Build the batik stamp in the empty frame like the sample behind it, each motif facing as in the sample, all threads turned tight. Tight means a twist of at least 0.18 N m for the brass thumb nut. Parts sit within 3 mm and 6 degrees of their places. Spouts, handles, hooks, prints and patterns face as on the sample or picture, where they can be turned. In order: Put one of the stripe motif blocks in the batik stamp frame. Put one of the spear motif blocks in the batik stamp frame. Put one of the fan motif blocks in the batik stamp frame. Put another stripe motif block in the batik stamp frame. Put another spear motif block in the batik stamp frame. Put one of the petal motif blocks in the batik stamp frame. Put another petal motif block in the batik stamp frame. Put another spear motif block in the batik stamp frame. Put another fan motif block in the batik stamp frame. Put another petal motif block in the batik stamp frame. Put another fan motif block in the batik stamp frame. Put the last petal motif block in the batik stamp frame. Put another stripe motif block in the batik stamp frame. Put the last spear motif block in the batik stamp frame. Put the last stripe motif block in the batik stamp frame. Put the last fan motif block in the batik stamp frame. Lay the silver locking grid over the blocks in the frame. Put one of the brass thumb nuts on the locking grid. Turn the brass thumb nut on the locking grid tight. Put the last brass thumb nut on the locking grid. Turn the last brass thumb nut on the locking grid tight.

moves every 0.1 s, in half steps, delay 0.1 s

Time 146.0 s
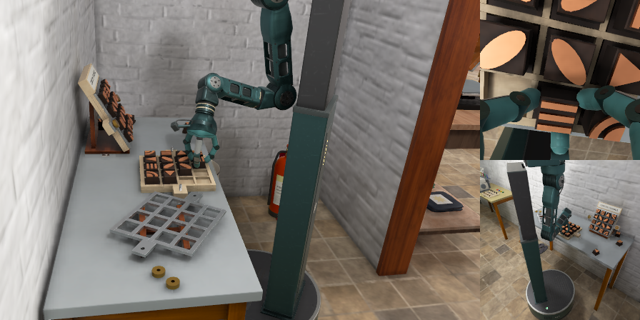C524 R477648579494600504508497600037t500472652i523514652m478513652e541600621

R500502500i489492495m507499497
Rt500505498i492494496m505499498
Rt500502499i497498499m502500499
R502500500t500499500i501500500m500500501
R502498498t500499500i501501500m499501500
R502494498t500498500i501501500m498501500
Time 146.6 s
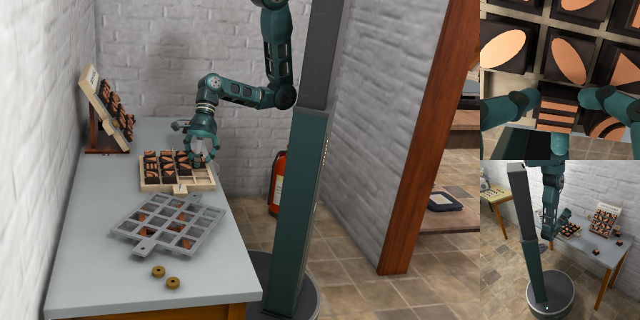C524 R477648579494600504508497600040t500470652i525514652m477513651e541600621

R502486498t500497500i502501500m498501500
R500478500500502500500t500494500i505503500m494504500
R495470505500504500500t500493501i507504501m492505501
R492466515500508500500m492505501
R486472529498516498500i504502500
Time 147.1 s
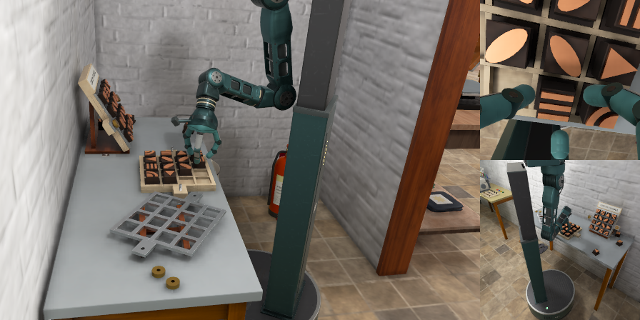C524 R477643579494600504509497600054t500464652i531518652m470517652e541600621

R481482542500526496500t500498500
R475492553501532494500
R472496561501536494500
R472498565503540494500
R474498565502540496500
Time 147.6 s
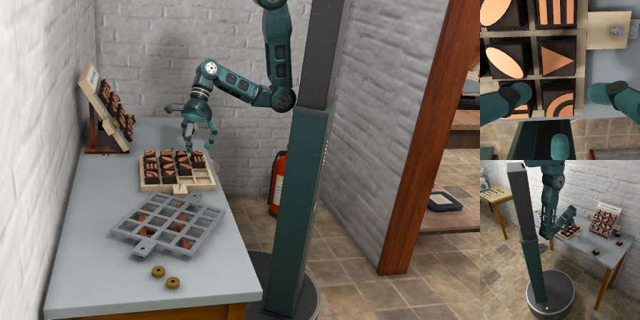C524 R472640592500600504534496594060t500461652i533519652m467519652e541601616

R478498564502540498500
R482498564502540498500
R484498565504540498500
R486500567504538500500
R486500565504538500500
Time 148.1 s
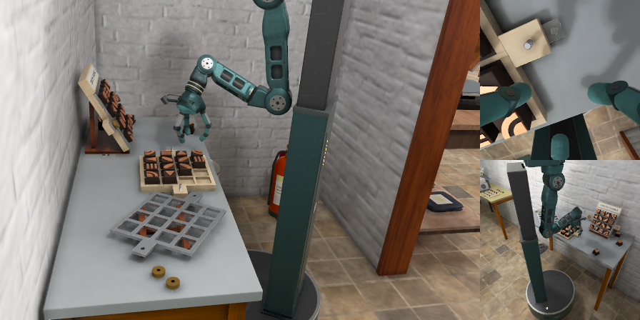C524 R467639608504600505565494576061t500461652i533519652m467519652e538601610

R488500565504540500500
R490500565504540500500
R490502565502540500500
R490502563502538500500
R492502564504538500500
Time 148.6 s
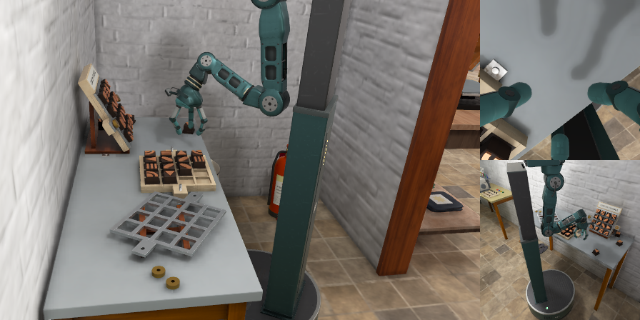C524 R464640625505600505587493548061t500461652i533519652m467519652e535602607

R492500566504540500500
R494500566504540500500
R494500566504540502500
R494502564504538502500
R494502564504538500500
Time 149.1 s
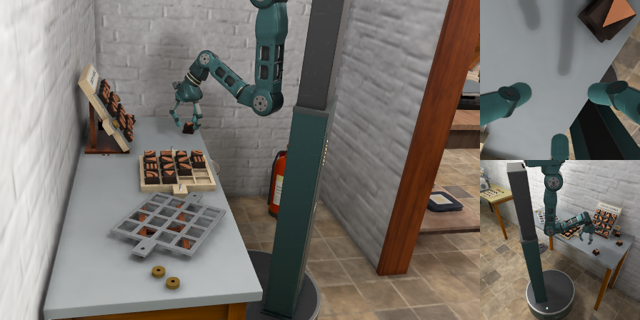C524 R462640642506600505599494515061t500461652i533519652m467519652e529602607

R492500564504540500500
R494502564504540502500
R494502564504538502500
R495502556504534500500
R496504548504530500500
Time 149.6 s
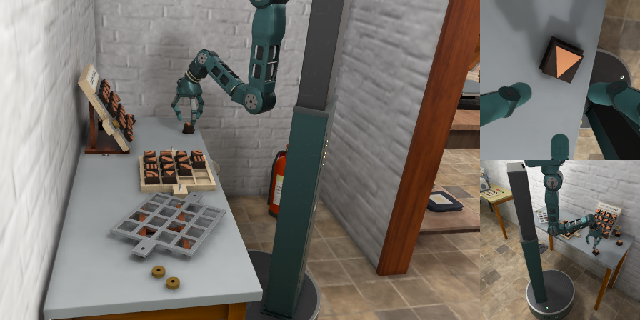C524 R461640658506600505598495480061t500461652i533519652m467519652e523603611

R497510540502524502500
R498514530502518502500
R498516518502510500500
R499514508
R500510502500502500500
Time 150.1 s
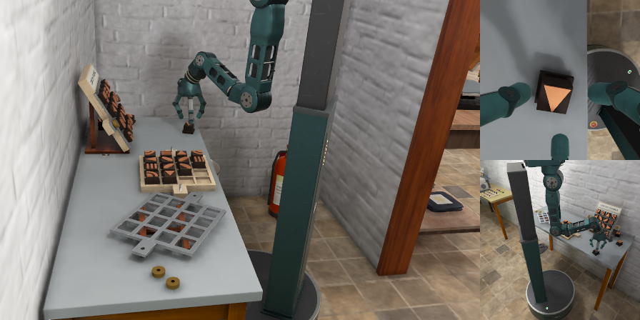C524 R460643666507600505593496464061t500461652i533519652m467519652e519603613

R500504500
hold
hold
R498510500502494500500t500506500i496497500m505497500
R498522500502492500500t500511500i491495500m509495500
R498530500500492500500t500509500i493496500m507496500
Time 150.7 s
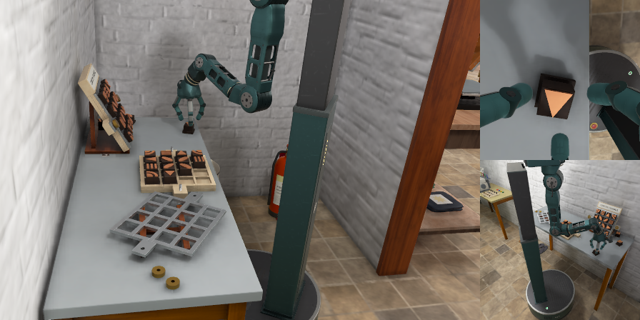C524 R460646666506600506594496466056t500464653i532518652m469518652e520603613

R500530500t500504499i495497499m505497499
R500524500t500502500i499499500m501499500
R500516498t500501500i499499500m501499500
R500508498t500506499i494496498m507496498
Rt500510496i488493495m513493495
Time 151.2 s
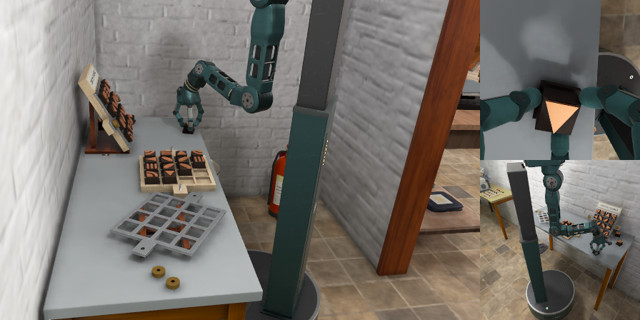C524 R460651666506600506595496468042t500471652i526515652m475515652e520603613

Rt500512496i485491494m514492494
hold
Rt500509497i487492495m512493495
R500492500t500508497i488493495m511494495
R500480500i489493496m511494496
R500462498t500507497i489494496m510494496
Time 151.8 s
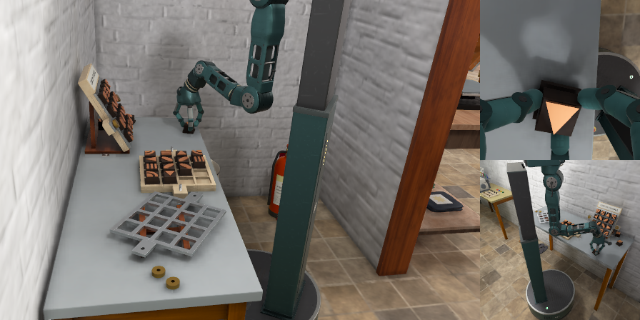C524 R460651666506600506595496468037t500474652i524514652m477513651e520603612

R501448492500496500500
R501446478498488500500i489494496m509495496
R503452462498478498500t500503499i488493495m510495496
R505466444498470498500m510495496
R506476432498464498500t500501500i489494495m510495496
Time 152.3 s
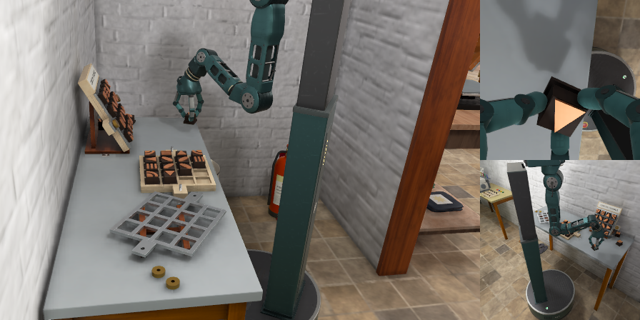C524 R460639661506600506598495479035t500477650i524514652m477513652e520603613

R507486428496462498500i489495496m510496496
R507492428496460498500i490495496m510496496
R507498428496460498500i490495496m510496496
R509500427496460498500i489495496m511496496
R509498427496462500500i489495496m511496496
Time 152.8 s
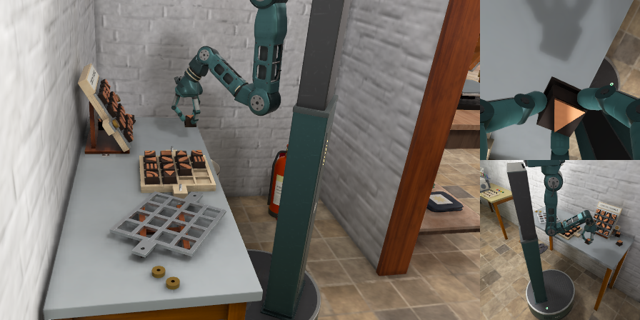C524 R462636642506600507599493513035t500477650i524514652m477513652e527603608

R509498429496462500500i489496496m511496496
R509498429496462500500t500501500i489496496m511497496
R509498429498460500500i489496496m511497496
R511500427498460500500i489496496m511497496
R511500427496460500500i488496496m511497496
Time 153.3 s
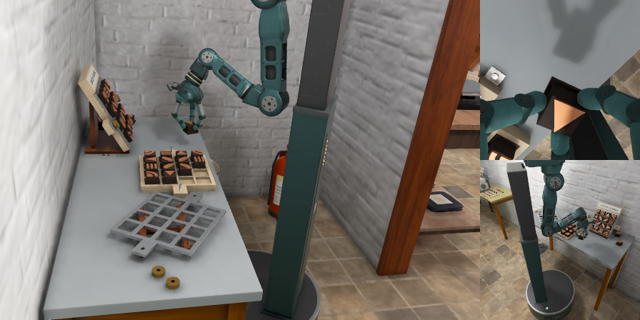C524 R464636623504600507588493547035t500477651i524514652m477513652e534602607

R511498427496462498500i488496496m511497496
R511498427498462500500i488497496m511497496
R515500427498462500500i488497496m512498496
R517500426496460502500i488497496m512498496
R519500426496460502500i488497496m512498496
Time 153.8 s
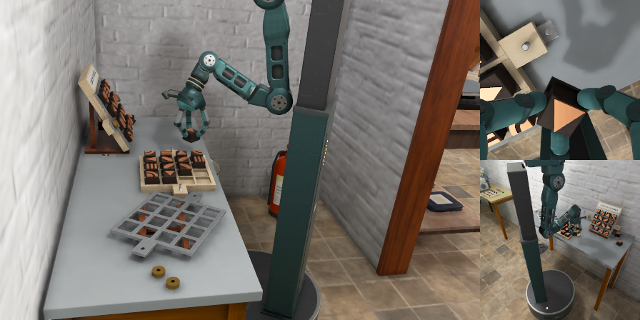C524 R468636605503600507567493574035t500477651i524514652m477513652e539601611

R521500426498460502500i488497496m512498496
R521500426498462502500t500501500i488497496m512498496
R523500426498462504500t501500500i488497496m512498496
R525502426498462504500i488497496m512498496
R525502426500460504500i488497496m512498496
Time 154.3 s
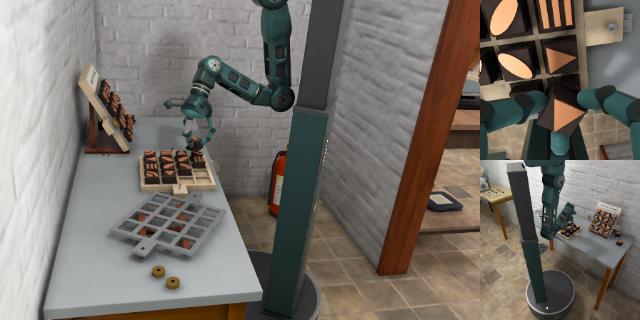C524 R473636585498600506537495593035t500477651i524514652m477513652e539601618

R525502428500462504500i487497496m512498496
R524504434500466502500i487497496m512498496
R521512444500472502500i487497496m512498496
R515520456500476502500i487497495m512498496
R510530471498484502500i487498495m512499496
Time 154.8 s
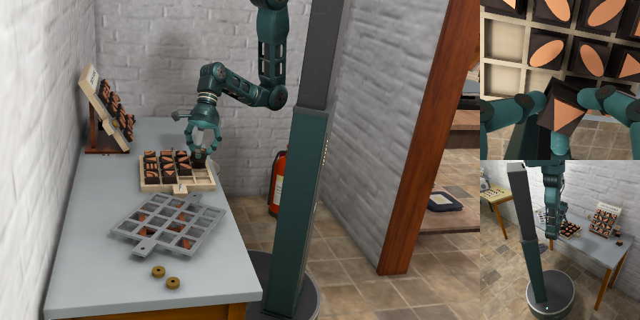C524 R479638569493600505508495600035t500477651i524514652m477513652e533601622

R506536485498492500500t500499500i487498495m512499496
R502532496i488498496m512499496
R500522500t500504499i491495497
hold
R500502500
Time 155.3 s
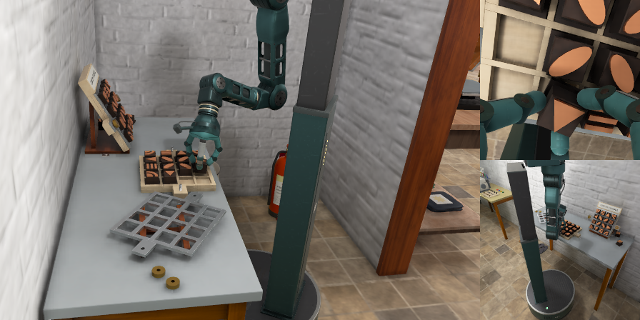C524 R480645566493600505503496600035t500477651i524514652m477513652e533601623

Rt500502499i490494496
hold
R500500500500498500500
R500500498498488498500
R502500496497478494500
R502500496495474493500
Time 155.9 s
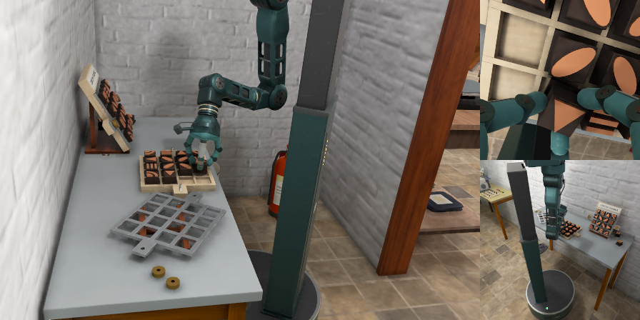C524 R480645566493600503497497600035t500478651i524514652m477513652e533601622

R502500496495476493500m509495496
R502502498497484496500i490495496
R502504500i490495496
R502510500500498498500i490495496
R500514500i490495496
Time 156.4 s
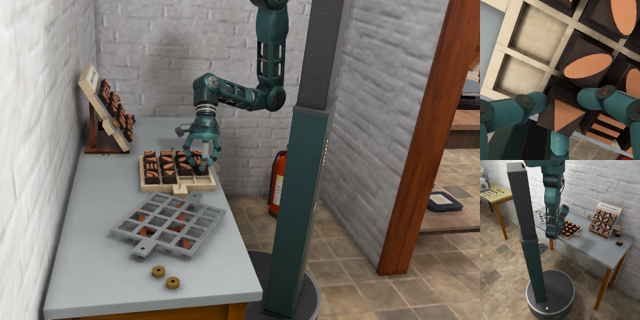C524 R481646565497600500483500599035t500478651i524514652m477513651e532602620

R498516500i490495496m510496497
R500516500i490495496m509496497
Ri491496497m510495497
Ri491496497m510495496
Ri491496497m510495496
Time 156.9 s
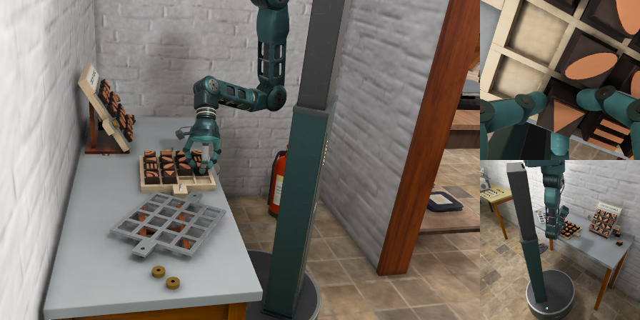C524 R481648565497600500483500599034t500477651i523513651m476514652e532602620

Ri491496497m510495496
Ri491496497m510495496
R498500500i491496497m510495496
R498492500i491496497m510495496
R498488498i491496497m510495496
R500488498i490496497m510495496
R500492500i490496497m510496496
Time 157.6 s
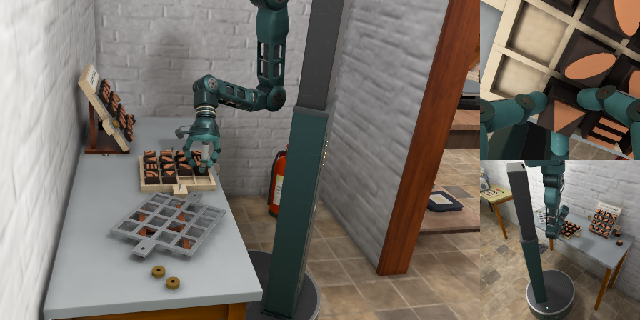C524 R480647565497600500483500599035t500478651i524514651m477514651e532602620

Ri490496497m510496496
Ri489496496m510496496
Ri489496496m510496496
Ri489496496m510496496
R500500502504500500500i489496496m510496496
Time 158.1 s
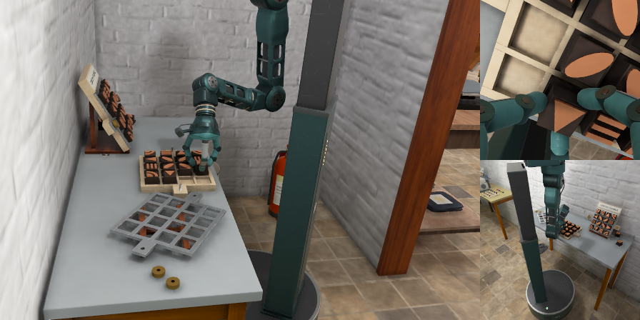C524 R480646565498600500483500599035t500478651i524514652m477513651e531602620

R500500504506498501500i489496496m510496496
R500506502506498501500i489496496m510496496
R500514500i489496496m510496496
R500516500i489496496m510496496
R500516502i490497497m510497497
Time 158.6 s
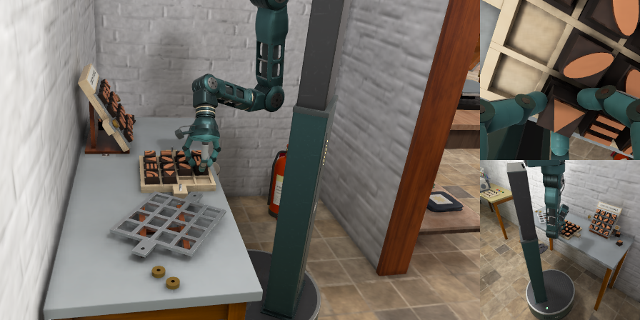C524 R480647565497600503482496598035t500477651i524514651m477513651e531602619

R500516502i490497497m510497497
Ri490497498m510497498
Ri490497498m510497498
Ri490497498m510497498
R500512504i490497498m510497498
R500506504i491497498m510497498
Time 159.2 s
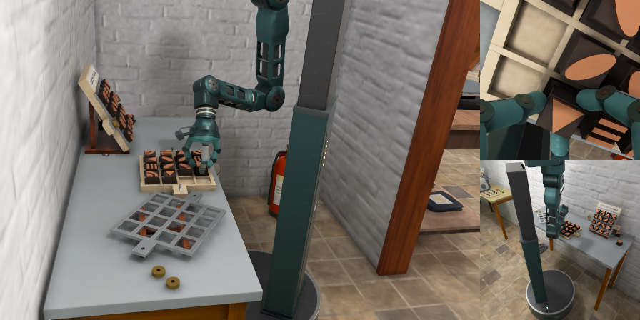C524 R480647565496600504482496598035t500477651i523514650m477513651e531602619

R500498504i490497498m510497498
R500494502i490497498m510497498
R500494502i490497497m510497497
R500494502i489497496m511496496
R500496500i489497496m511496496
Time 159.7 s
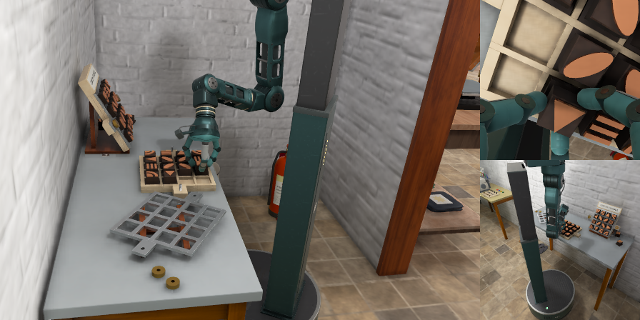C524 R480646565497600504482496598035t500477651i524514652m476514652e530602619

Ri489497496m511496496
Ri489497496m511496496
R498500500498500500500i489497496m511496496
R498500500494502497500i489497496m511496496
R500500498488502497500i489497496m511496496
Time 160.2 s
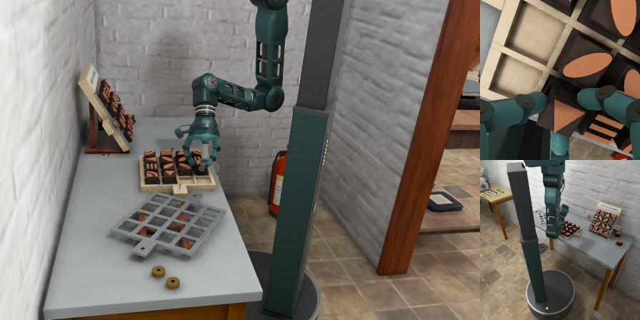C524 R480646565498600502482497598035t500477651i524514652m477514652e530602619

Ri489497496m511496496
R500502500i489497496m511496496
R500506500i489497496m511496496
R500512500500502500500i489497496m511496496
R500516500i489498497m511496496
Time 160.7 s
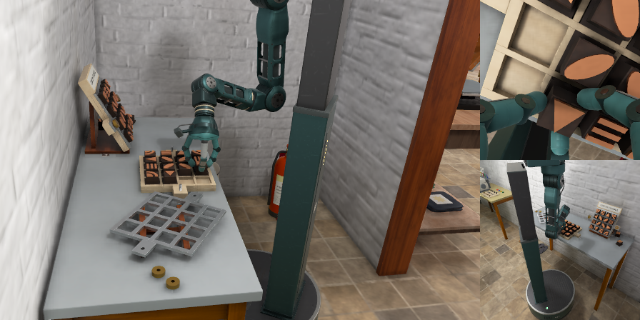C524 R480647565499600498483502599035t500477651i524514651m476514652e532602619

R500516500i490498497m511497496
R498512498i490498497m511497496
Rt500502499i490498497m511497496
Ri490498497m511496496
Ri491498498m511496496
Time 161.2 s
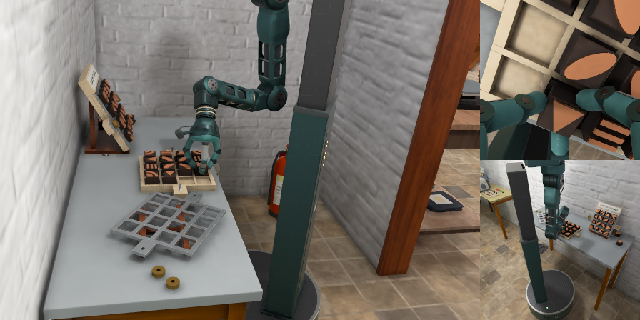C524 R481648565497600498484502599034t500477651i523513651m476514652e533602620

Ri491499498m511496496
R496500498i491499498m511496496
R496494498i491499498m511496496
R496490498i490499497m512496495
R496488500i490498497m512496495
Ri490498497m512496495
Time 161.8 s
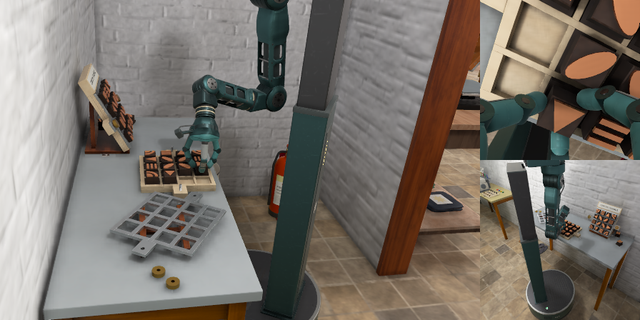C524 R480647565498600498484502599035t500477650i524514651m476514652e532602620

Ri489498497m511496496
Rt500501500i489498497m511496496
Ri489498497m511496496
R502500500i489498497m512496496
R504500498504498498500i489498496m512496496
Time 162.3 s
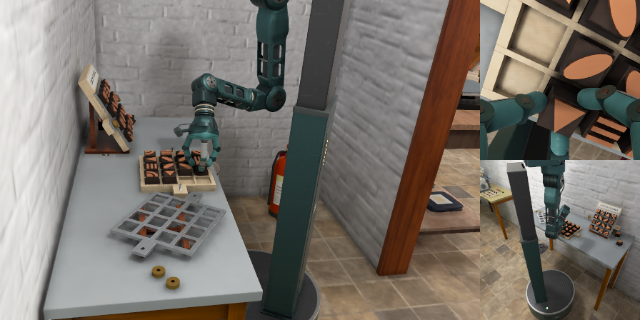C524 R480646565499600498484502599035t500477651i524514652m477513651e532602619

R506500499510496499500i489498496m512496496
R504498498i488498496m511496496
R502500500i489498497m511496496
R500506500i489498497m511496496
R500514500i489498497m511496496
